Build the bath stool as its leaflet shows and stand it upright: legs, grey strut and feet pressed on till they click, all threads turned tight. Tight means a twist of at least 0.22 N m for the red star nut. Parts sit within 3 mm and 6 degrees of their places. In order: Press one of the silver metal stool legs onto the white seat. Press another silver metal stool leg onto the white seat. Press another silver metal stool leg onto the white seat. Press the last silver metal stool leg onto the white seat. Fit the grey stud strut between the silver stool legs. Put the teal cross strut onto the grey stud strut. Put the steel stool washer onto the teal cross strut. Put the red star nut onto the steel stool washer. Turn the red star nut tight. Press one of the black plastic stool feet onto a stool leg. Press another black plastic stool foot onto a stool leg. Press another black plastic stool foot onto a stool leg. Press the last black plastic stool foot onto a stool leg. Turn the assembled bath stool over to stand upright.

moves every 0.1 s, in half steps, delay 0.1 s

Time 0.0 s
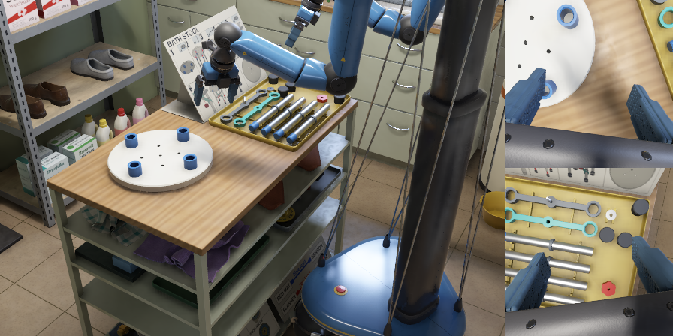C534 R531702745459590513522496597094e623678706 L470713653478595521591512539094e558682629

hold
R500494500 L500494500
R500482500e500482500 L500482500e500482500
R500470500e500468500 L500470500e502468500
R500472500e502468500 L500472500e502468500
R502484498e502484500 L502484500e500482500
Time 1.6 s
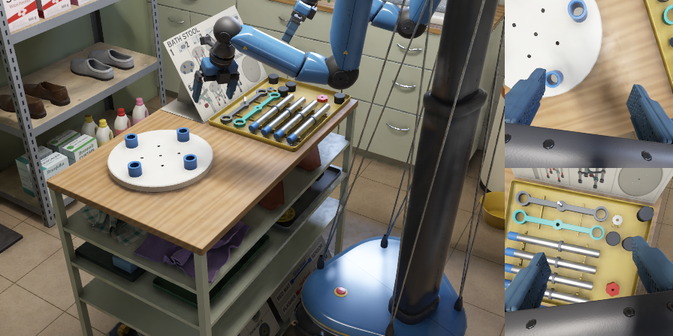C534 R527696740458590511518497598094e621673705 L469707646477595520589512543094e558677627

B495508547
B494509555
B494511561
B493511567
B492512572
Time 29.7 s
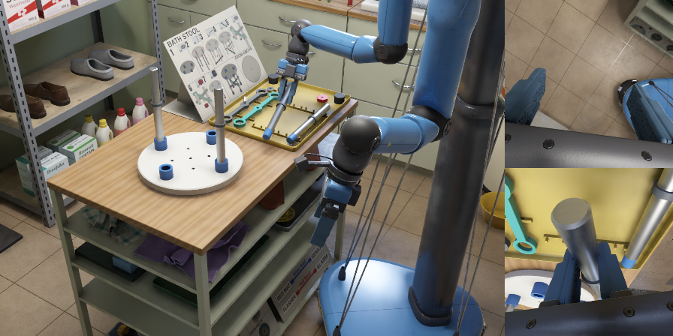C534 R523738699477593471595514472024e599677667 L533707498470595493516512598094e601677559

R410452432537468496500
R410452432537468496500
R410452432537468494500
R410450432539466493500
R409448434539466495500
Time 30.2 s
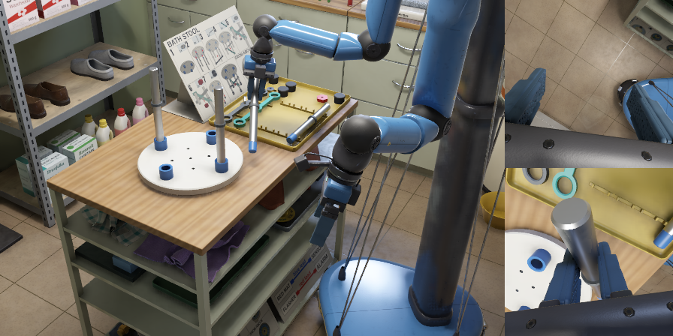C534 R498725681487599502599513508024e587676672 L533707498470595493516512598094e601677559

R409448434539464497500
R409446434539462497500
R408444432536462498500
R408444430536460502500
R410446428533458508500
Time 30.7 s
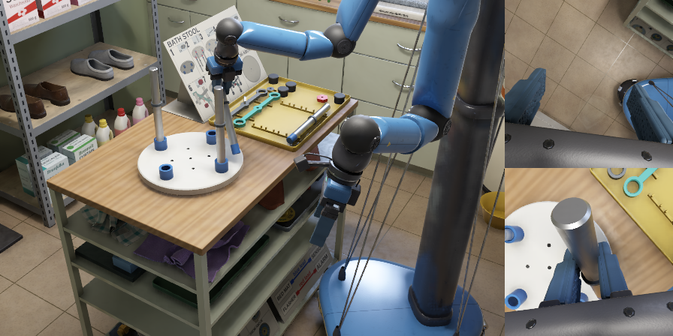C534 R472710663484593533589500545024e561670663 L533707498470595493516512598094e601677559

R411446425531458512500
R411448419528458518500
R414454411525456523500
R419462405521456529500
R429472403516460534500
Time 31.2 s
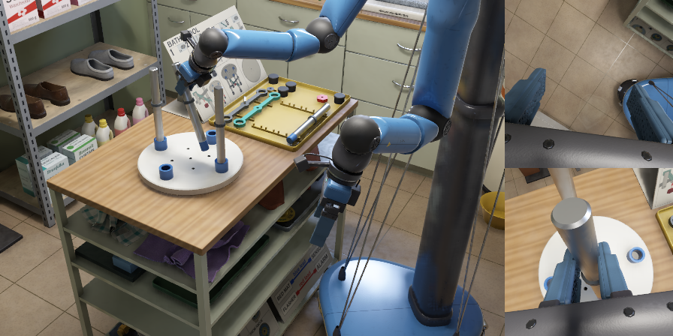C534 R447696640454576546565494576024e547660648 L533707498470595493516512598094e601677559

R441484404514464536500
R458502418510472531500
R473516438505480525500
R486514468500490514500
hold
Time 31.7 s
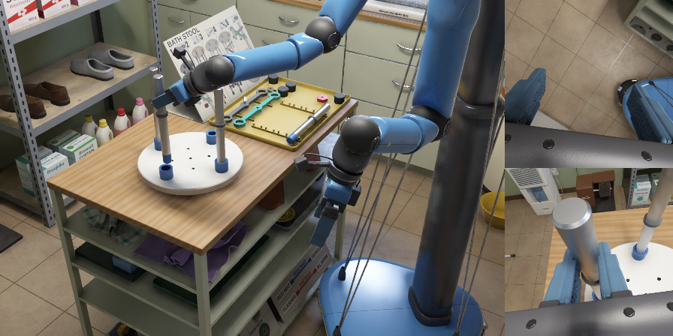C534 R435695618425555537544499590024e546656639 L533707498470595493516512598094e601677559

hold
R501502504
R502502502500500500500
R500504502
R500508504
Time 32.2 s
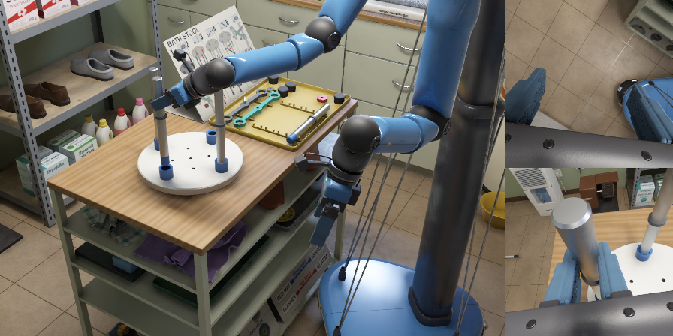C534 R435696618424554536544500590024e546656639 L533707498470595493516512598094e601677559

R499510506
R500512504
R500510502
R500508502
R500510502502500500500
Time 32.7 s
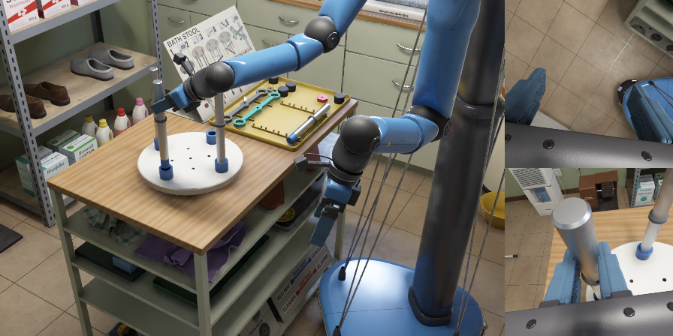C534 R434699618424554537544500590024e546656639 L533707498470595493516512598094e601677559

R500510500
R502510500
R500512502
R500510502
R500504502
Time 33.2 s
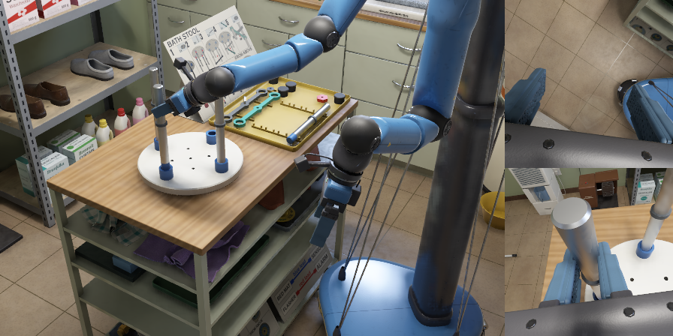C534 R434702618424554537544500590024e545655639 L533707498470595493516512598094e601677559

hold
hold
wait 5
R502508502
R502518502
R500524502
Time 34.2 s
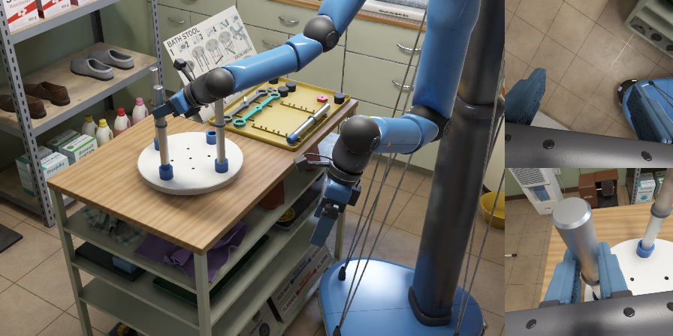C534 R434703618425555537544500590024e545655639 L533707498470595493516512598094e601677559

R500526502
R500524502
R502524502
R501528504
R501530504
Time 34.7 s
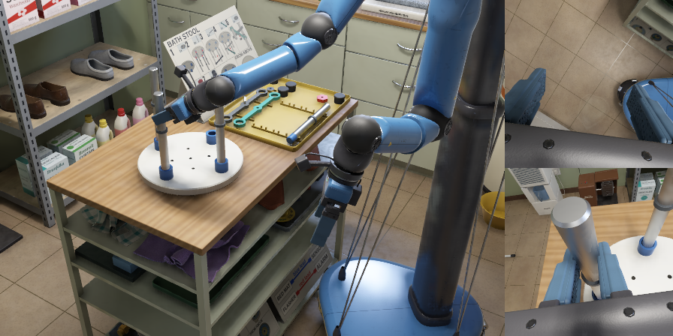C534 R434707618424553537544500590024e543653637 L534707498470595493516512598094e601677559

R501530506
hold
hold
R501514506
R501502506499500496511
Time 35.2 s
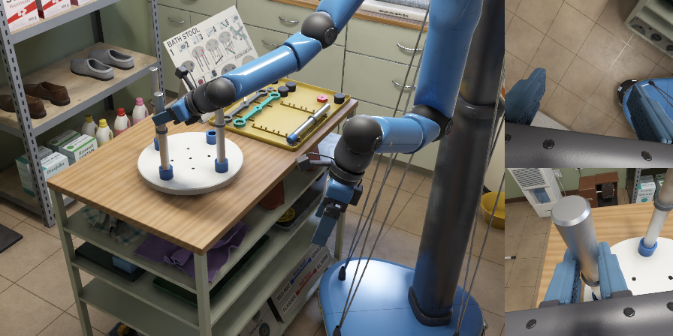C534 R434707618423552537544500590024e543652637 L534707498470595493516512598094e601677559

R501500504
R501498504
hold
R502498500498500498500
hold
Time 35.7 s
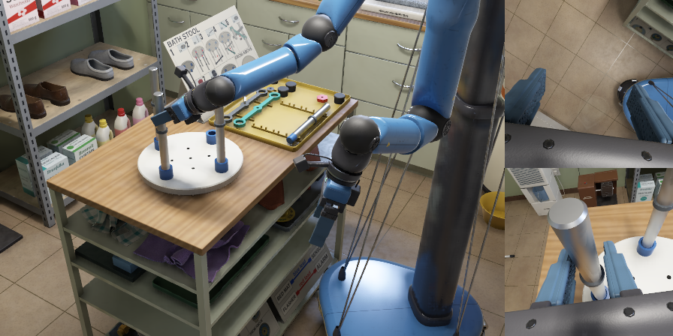C534 R434707619424553537544500590035e544654638 L533707498470595493516512598094e601677559

R502496498
R519480490
R538462485498504500500
R551444492492514497500
R558430505484522496500
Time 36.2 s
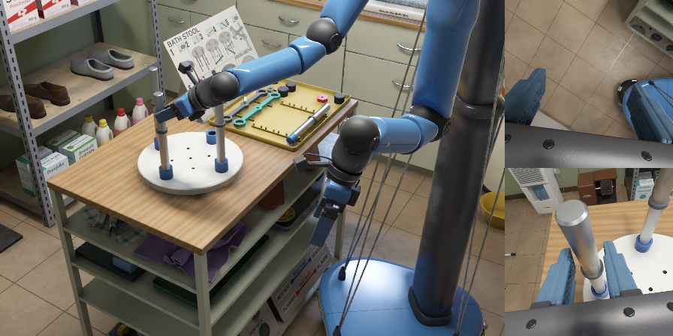C534 R438703617425554537545500589035e548657639 L533707498470595493516512598094e601677559

R561432530477532493500
R564444552471540490500
R567466575467542488500
R574488590464540485500
R579506594464536483500
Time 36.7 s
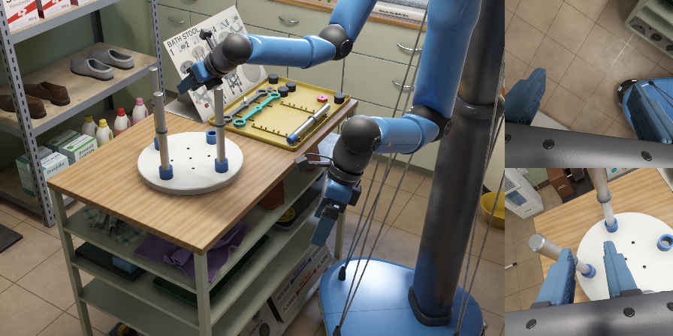C534 R456687627442569543570515570035e556664645 L533707498470595493516512598094e601677559

R583518595466532484500
R585528595465528486500
R586534591465526486500
R586540587467524486500
R584546585467522486500
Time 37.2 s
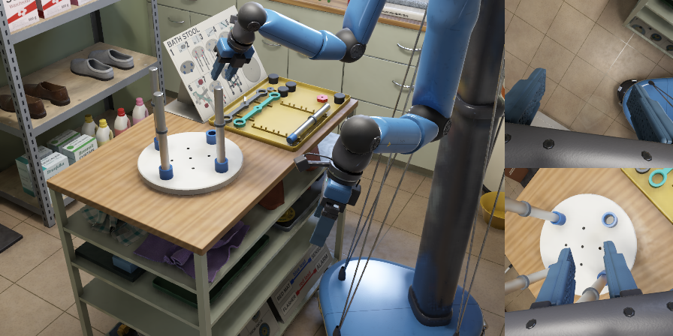C534 R478693652463588529588523541035e569672661 L533707498470595493516512598094e601677559

R585548583467520486500
R587548579467520486500
R587550575465522488500
R588552571465522488500
R588552569467520490500
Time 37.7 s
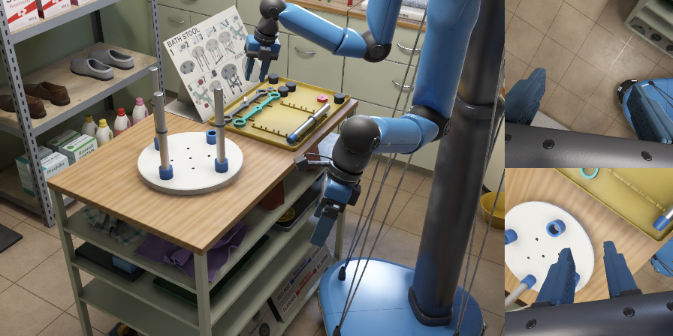C534 R502706674478598504597521515035e590677670 L533707498470595493516512598094e601677559

R589552565467522490500
R589554563467524490500
R589554563469526492500
R589552561469528492500
R591552562468530494500
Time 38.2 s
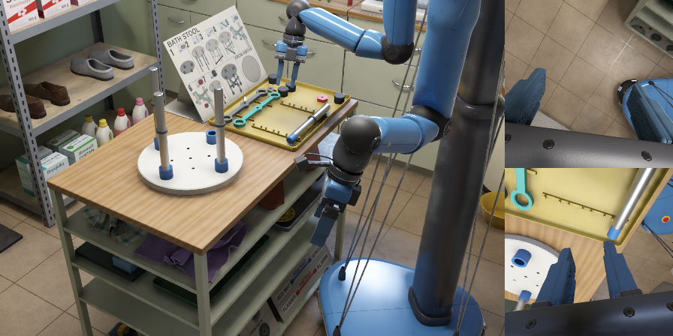C534 R527721693484596475598513487035e603676665 L533707498470595493516512598094e601677559

R591552562470532496500
R587550559474534497500
R576550554478532497500
R559552544484528496500
R537554527490520497500
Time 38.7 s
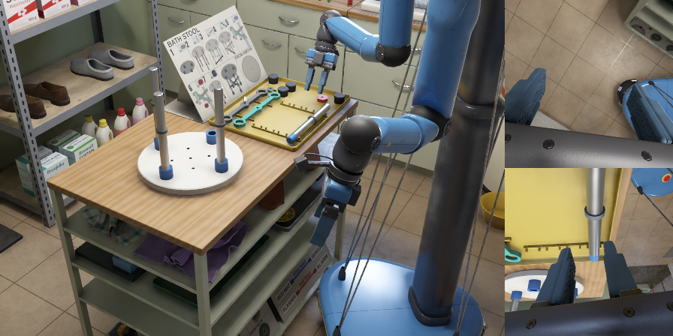C534 R551734708474586455590504456035e599676662 L533707498470595493516512598094e601677559

R521552513496510498500
R509532505500504498500
hold
R500502500
hold
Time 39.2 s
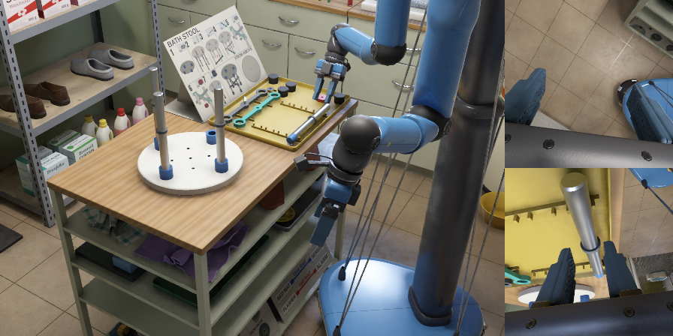C534 R556744712470584454584500446035e597677665 L533707498470595493516512598094e601677559

R500502500
R496514498
R493528493
R493536491
R493540489
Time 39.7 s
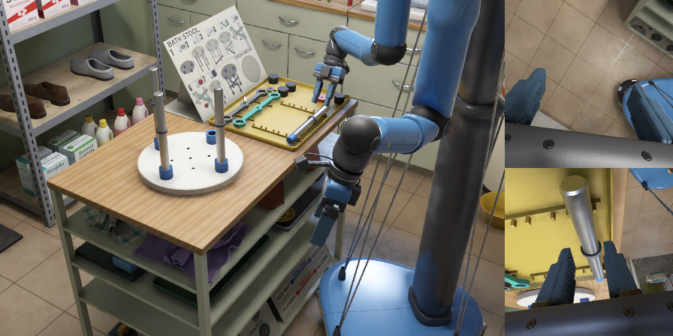C534 R555748711471584454585500447035e597677665 L533707498470595493516512598094e601677559

R493540489
R493534489
R495524493
R496514498
R500506498
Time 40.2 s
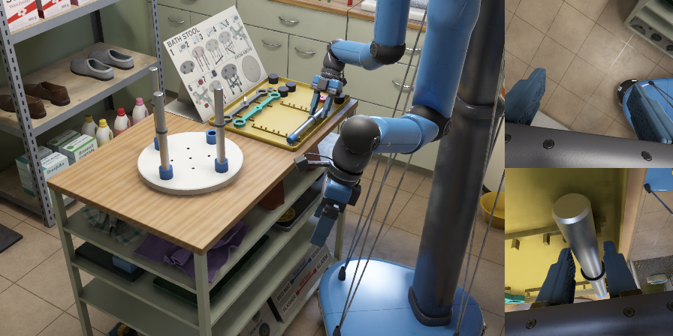C534 R554758708471584454585500447035e597677667 L533707498470595493516512598094e601677559

R500502500
R500500500
R500498500500500498465
hold
R500500500500500500500
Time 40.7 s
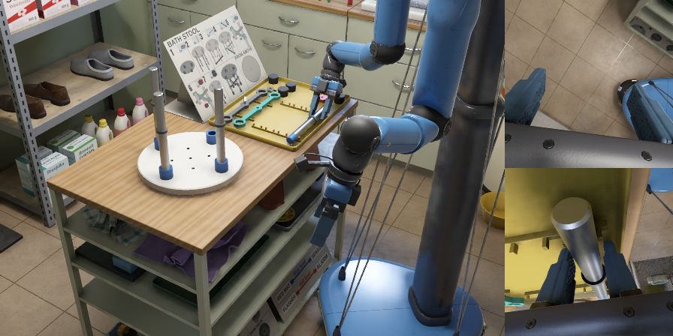C534 R553758708471584454585500447035e597677667 L533707498470595493516512598094e601677559

hold
hold
hold
hold
hold
R486474496506492503500
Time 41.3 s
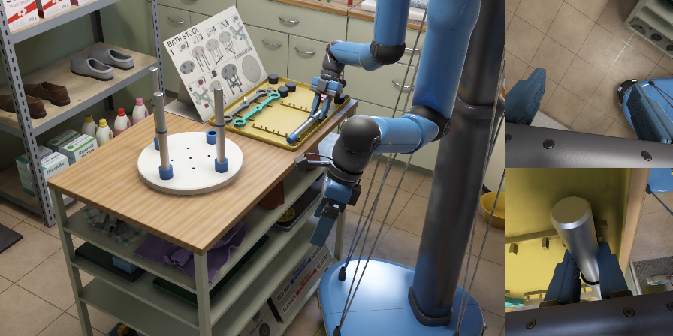C534 R553758708471584454585500447024e597677667 L533707498470595493516512598094e601677559

R469446490512482503500
R446436481519470506500
R427438475527460511500
R415440471534452516500
R409442471542448519500
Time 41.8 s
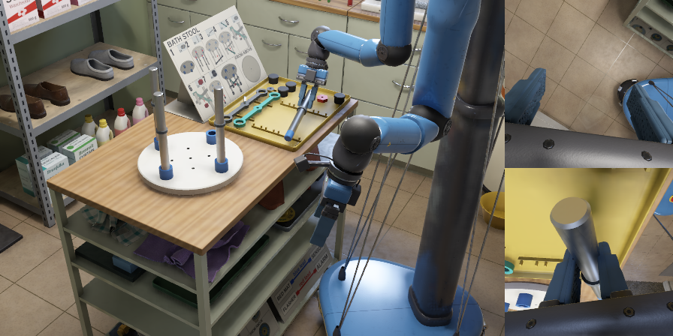C534 R540744704477591464595513472024e600676663 L533707498470595493516512598094e601677559

R407442470546446520500
R407440468548448520500
R407436468550450522500
R407436466551450524500
R408436462551450524500
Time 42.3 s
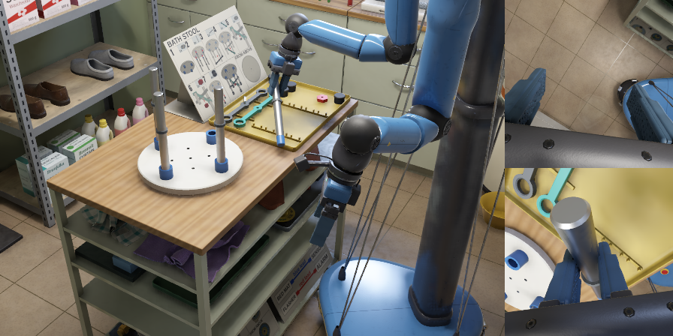C534 R514728696470595496590529531024e605676666 L533707498470595493516512598094e601677559

R406436458549450524500
R405436456547450526500
R403436452547450528500
R404434446545450530500
R408432442540450531500
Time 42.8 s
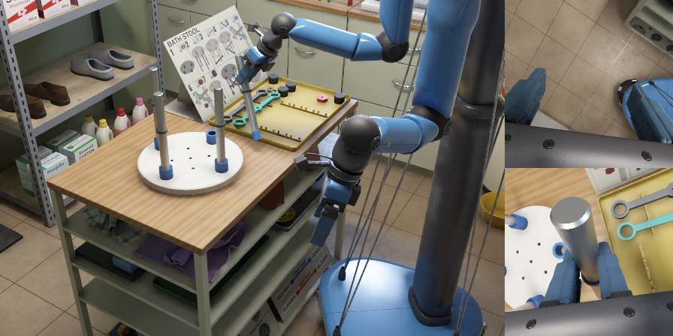C534 R488710683444581519556520580024e600677670 L533707498470595493516512598094e601677559

R413434439537450531500
R421442440533452530500
R438462450525462527500
R456482462515472522500
R478494479509484511500
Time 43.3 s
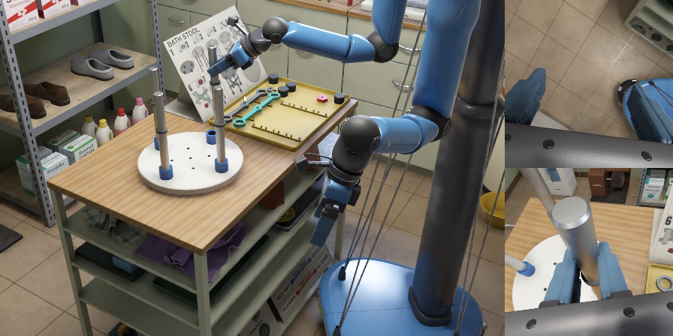C534 R467696667419557511515502599024e593677670 L533707498470595493516512598094e601677559

R495500495
hold
hold
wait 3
R500502500
hold
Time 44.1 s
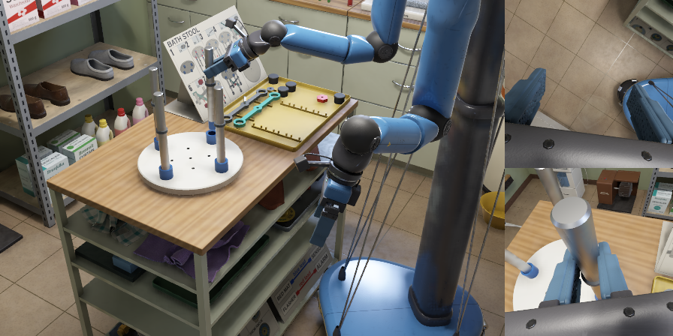C534 R465696666417555509511500599024e592677670 L533707498470595493516512598094e601677559

hold
hold
R500502502500498502500
R500508502
R500514502
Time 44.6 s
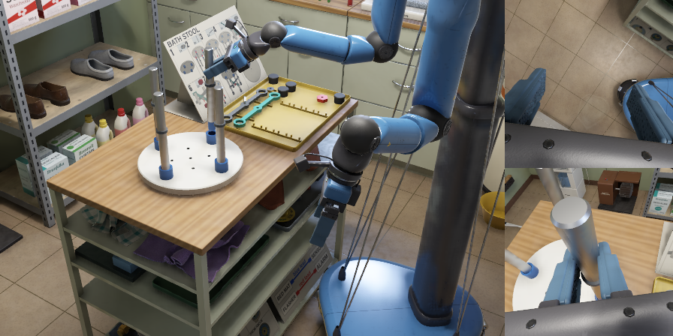C534 R465696666416554508510500600024e593677670 L533707498470595493516512598094e601677559

R500518500
R500524500
R500528500
R502530500
R502530500
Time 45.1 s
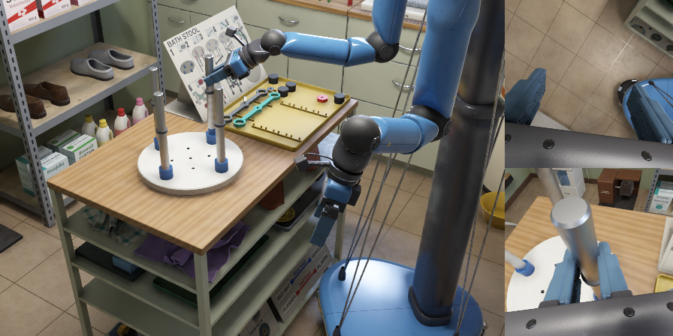C534 R465703666416554508510500600024e593677670 L533707498470595493516512598094e601677559

R500530500
R500526500
R500518500
R502524500
R502526502
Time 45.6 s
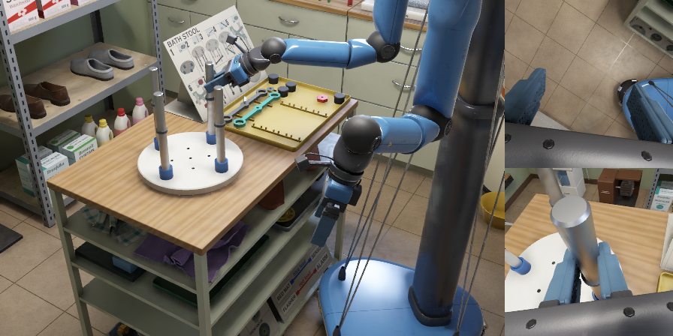C534 R465707666415553508510500600024e593677670 L534707498470595493516512598094e601677559

R500524502
R500524502499502496500
hold
R502524500499500496500
hold
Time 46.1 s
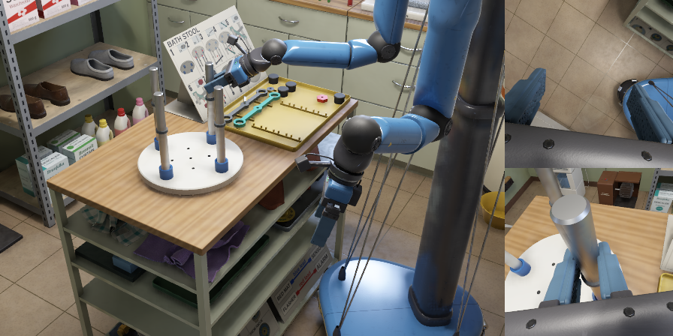C534 R465708666415552509510500599024e594677670 L534707498470595493516512598094e601677559

R500522502
R500508502
R502496500499500496511
R502492500
hold
hold
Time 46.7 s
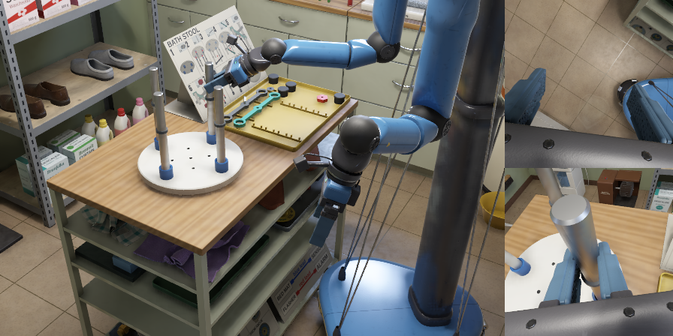C534 R465708666415553509510500599024e594677670 L533707498470595493516512598094e601677559

hold
hold
R502498500
R520486500498502498500
R542474503497504496500
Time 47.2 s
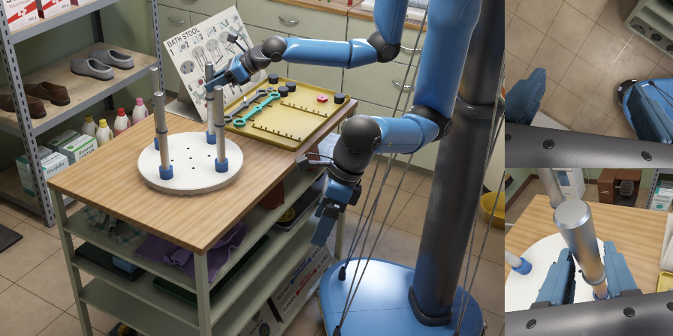C534 R465706666416553509510500599035e594677670 L534707498470595493516512598094e601677559

R550478518491514493500
R548492538483526490500
R537514559476540485500
R527536576468552480500
R518550585464560477500
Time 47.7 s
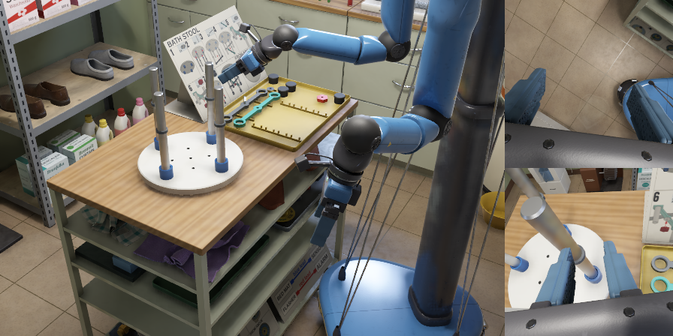C534 R477704674423562517530511595035e601677671 L534707498470595493516512598094e601677559

R518554587466564478508
R518554587468566480500
R520552585468568480500
R520550581470568482500
R521550579474568483500
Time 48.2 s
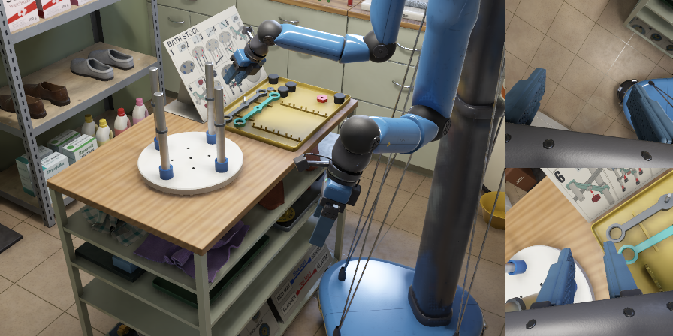C534 R482718697453582531581526553040e590677671 L533707498470595493516512598094e601677559

R521552577476570481500
R519550573478570481500
R518548571482570480500
R518548567484570480500
R515548556486562482500
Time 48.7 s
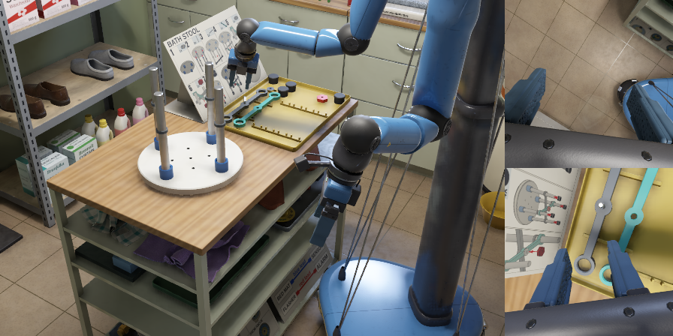C534 R488732718490595531598515486043e571673678 L533707498470595493516512598094e601677559

R513550544490550485500
R510552529495532489500
R508552517497518494500
R505532509
hold
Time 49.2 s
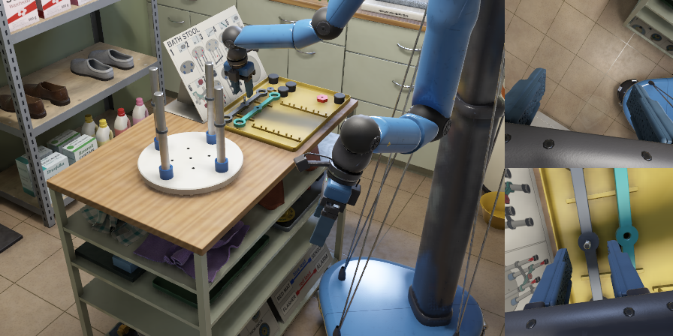C534 R491747729513597522585500447043e554665687 L533707498470595493516512598094e601677559

hold
hold
hold
hold
R498500500
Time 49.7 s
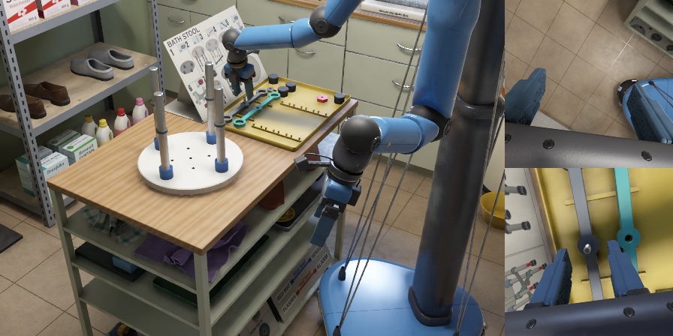C534 R491748730513597522585500447043e553665688 L533707498470595493516512598094e601677559

hold
hold
hold
R500512500
R501526504
R501532506502498498500
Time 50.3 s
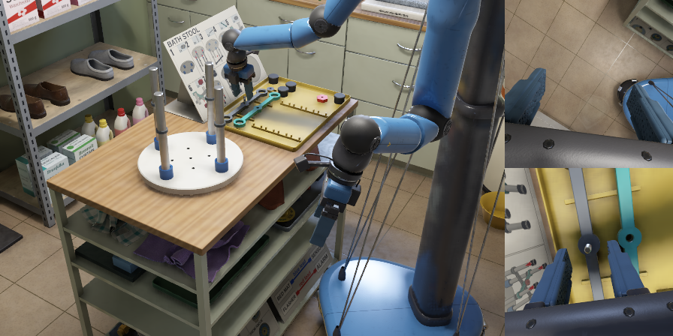C534 R491749730513597522585500447043e553664688 L533707498470595493516512598094e601677559

R503534504
R501532504
R501528504
R502520502
R502512500500500502460
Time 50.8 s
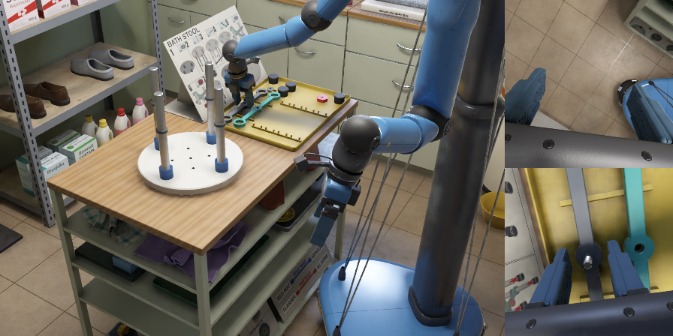C534 R492758731514596523585500447043e547660691 L533707498470595493516512598094e601677559

R500504500500500502460
R502502500500500500460
hold
hold
R500500500500500500471
